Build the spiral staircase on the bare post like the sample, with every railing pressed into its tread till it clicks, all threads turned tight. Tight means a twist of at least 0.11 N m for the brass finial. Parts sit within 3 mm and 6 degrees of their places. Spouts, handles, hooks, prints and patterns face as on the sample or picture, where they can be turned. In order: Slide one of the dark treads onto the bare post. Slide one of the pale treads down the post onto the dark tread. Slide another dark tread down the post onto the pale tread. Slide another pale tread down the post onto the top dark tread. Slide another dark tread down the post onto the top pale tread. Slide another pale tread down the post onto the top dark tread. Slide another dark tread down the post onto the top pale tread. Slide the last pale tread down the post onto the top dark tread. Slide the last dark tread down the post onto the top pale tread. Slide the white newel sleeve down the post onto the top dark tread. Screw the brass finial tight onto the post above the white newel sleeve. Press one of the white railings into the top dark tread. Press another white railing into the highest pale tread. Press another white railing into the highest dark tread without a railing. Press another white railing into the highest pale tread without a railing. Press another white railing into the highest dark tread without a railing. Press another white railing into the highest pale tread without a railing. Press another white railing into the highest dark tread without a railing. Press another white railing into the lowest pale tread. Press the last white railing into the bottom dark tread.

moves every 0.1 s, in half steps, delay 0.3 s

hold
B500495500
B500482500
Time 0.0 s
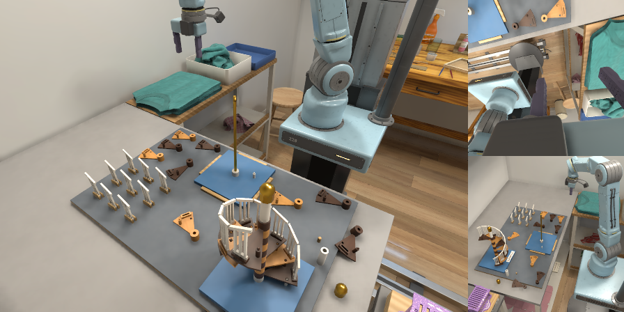C540 R472570455499600501418499558072e549491459

B500469500
B500463500
B500468500
hold
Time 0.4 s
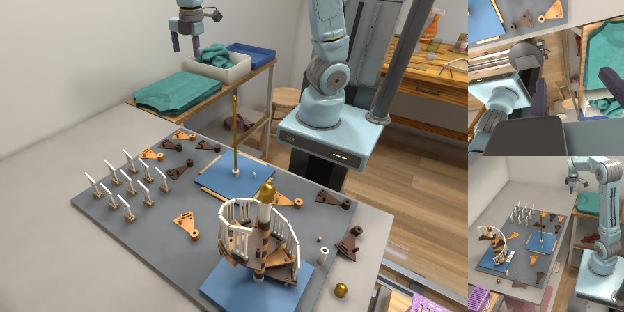C540 R466570459499600501418499558072e544491463

hold
hold
hold
hold
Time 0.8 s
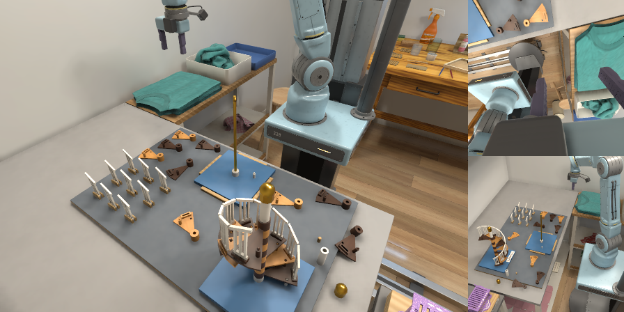C540 R460570464500600500418499558072e537491468

hold
R496512495500500500460
R489528487502500499460
R479552473505500496460
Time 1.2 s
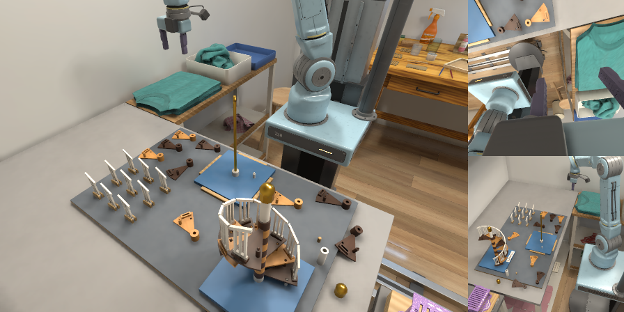C540 R460570463499600501418499558072e537491467

R471574463507500496460
R462592456508500493471
R460602450512500492500
R458610449514500491500
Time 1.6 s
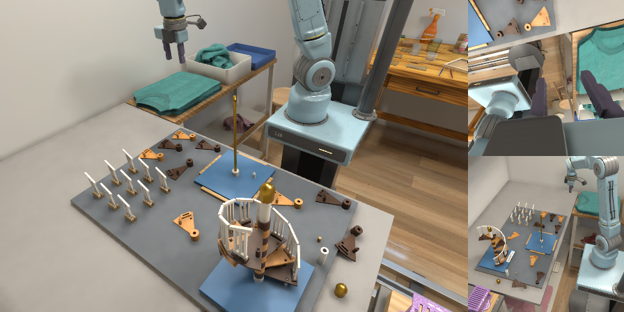C540 R456580458502600503418499558034e529494464

R460608450512498492500
R461608452510498492500
R461610452511500494500
R465602457509500495500
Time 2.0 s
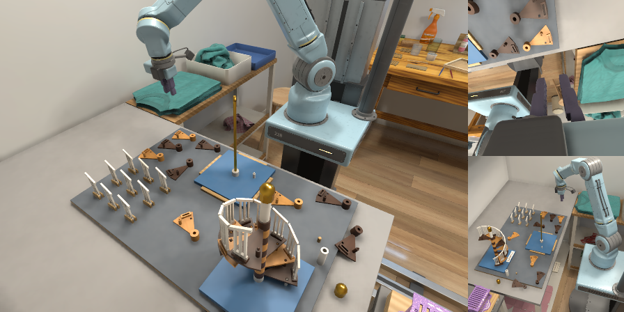C540 R447603448508599512418500557019e510507453

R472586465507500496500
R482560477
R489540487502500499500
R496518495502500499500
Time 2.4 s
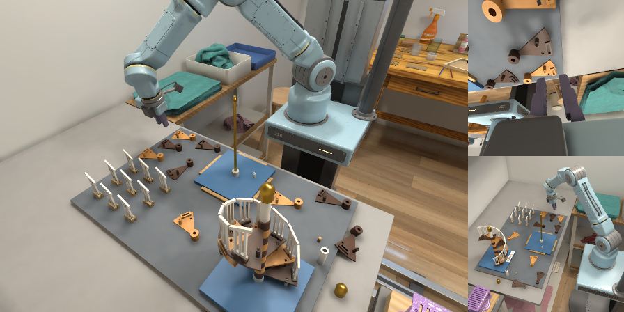C540 R440625438513597519418500557019e495524443

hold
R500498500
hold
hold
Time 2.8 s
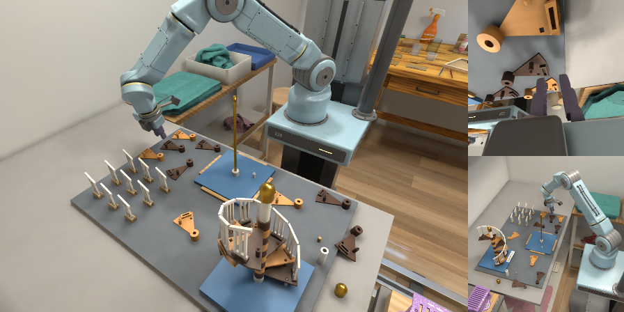C540 R438631436514597520418500557019e492528441

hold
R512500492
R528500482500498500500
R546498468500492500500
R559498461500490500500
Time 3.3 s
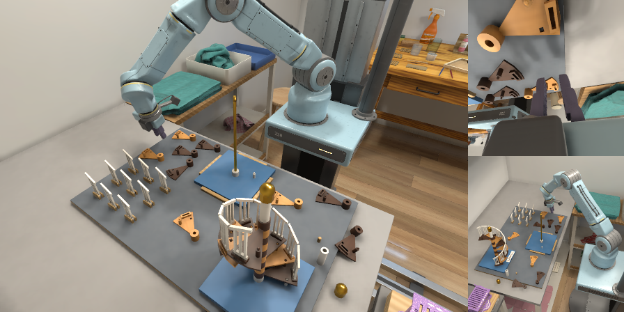C540 R438630436514597520418500557019e493527440

R552500466500492500500
R534504476
R515504487500498500500
hold
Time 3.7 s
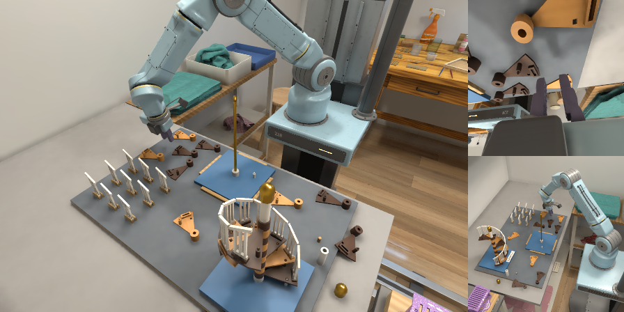C540 R449630429512597521415500553019e499523436

hold
hold
R501508502
R501516504
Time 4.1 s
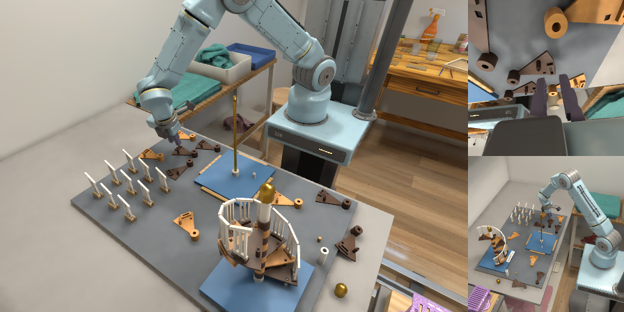C540 R452631427512597521414500551019e500522435

R503524508
R501528508
R500526506
R499518504
